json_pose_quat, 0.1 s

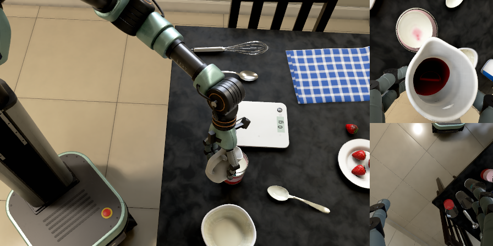R 657 -237 402, 0 0 -100, 0 100 0, 126, tips 0 -75 146, 12 74 147, -12 74 147. L 470 410 173, 29 -24 -93, 93 -17 34, 65, tips 0 42 146, 12 -40 147, -12 -40 147. Camera 699 64 1182, -34 31 -89, 67 74 0
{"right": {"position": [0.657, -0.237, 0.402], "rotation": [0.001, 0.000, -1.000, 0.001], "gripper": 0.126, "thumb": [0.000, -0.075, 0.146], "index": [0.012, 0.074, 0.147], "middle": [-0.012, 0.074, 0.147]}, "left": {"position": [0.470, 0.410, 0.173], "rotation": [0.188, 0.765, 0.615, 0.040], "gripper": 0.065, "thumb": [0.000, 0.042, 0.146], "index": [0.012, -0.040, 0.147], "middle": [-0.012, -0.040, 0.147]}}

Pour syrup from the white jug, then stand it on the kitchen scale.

{"left": {"position": [0.460, 0.437, 0.181], "rotation": [0.137, 0.795, 0.586, 0.082], "gripper": 0.050, "thumb": [0.000, 0.018, 0.141], "index": [0.012, -0.020, 0.143], "middle": [-0.012, -0.019, 0.143]}}
